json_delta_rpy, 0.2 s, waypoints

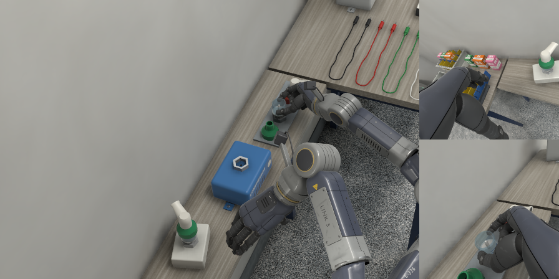R 590 -279 60, 79 15 -59, 20 -98 1, 20, tips 15 23 124, 15 72 125, 6 44 64, -10 41 57, -21 41 52. L 481 270 275, 7 -4 -100, -77 -63 -3, 96, tips 15 12 123, 21 -106 124, 4 -106 125, -13 -107 122, -28 -104 102. Base. Camera 185 1020 1497, 29 -59 -75, -94 -33 -11

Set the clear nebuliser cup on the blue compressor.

{"right": {"position": {"x": 0.1, "y": 0.1, "z": 26.2}, "rotation": {"roll": 0.1, "pitch": -0.1, "yaw": 0.0}, "grip": 0.06, "thumb": {"thumb_x": 1.7, "thumb_y": 16.0, "thumb_z": -3.7}, "index": {"index_x": 1.9, "index_y": -16.0, "index_z": -3.9}, "middle": {"middle_x": 0.0, "middle_y": 0.5, "middle_z": -0.2}, "ring": {"ring_x": -0.4, "ring_y": 1.3, "ring_z": -1.1}, "little": {"little_x": 0.2, "little_y": 0.5, "little_z": -0.7}}, "left": {"position": {"x": 0.1, "y": -0.1, "z": 0.3}, "rotation": {"roll": 0.1, "pitch": -0.1, "yaw": 0.0}}}
